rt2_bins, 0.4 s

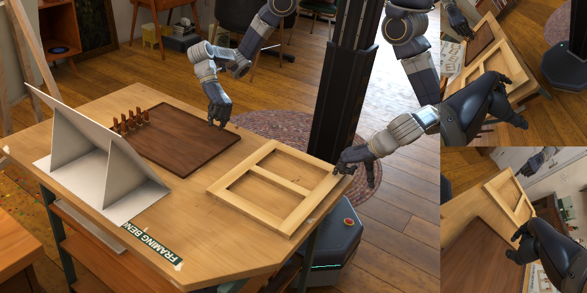R 464 -188 87, 32 0 -95, 1 100 0, 11, tips 15 29 125, 15 65 126, 7 44 74, -10 40 66, -22 39 59. L 367 258 41, 0 8 -100, 0 100 8, 67, tips 15 10 124, 15 -102 124, 6 -44 74, -10 -40 66, -21 -39 60. Base. Camera 1358 513 778, -66 -50 -56, -62 78 3

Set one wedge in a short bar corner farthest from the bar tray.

0 130 34 134 128 79 129 223 128 128 128 128 128 128 128 128 128 128 128 128 128 128 128 128 128 123 128 128 128 77 128 128 128 128 128 128 128 128 128 128 128 128 128 128 128 128 128 128
